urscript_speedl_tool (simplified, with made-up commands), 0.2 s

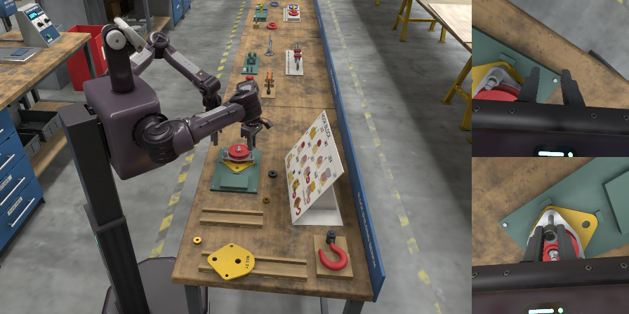R 62 954 1355, 0 100 0, -54 0 -84, 18. L -110 980 1440, 0 100 0, -35 0 94, 30. Base. Camera 1920, -1 60 80, 100 1 0

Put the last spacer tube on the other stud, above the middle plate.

right: speedl(in_tool([0.002, 0.000, 0.040, 0.00, -0.02, -0.02]), a=5)
right: rq_move(237)
left: speedl(in_tool([0.000, 0.000, 0.000, 0.00, 0.00, 0.00]), a=5)
left: rq_move(186)
set_base([0.000, 0.000, 0.00])
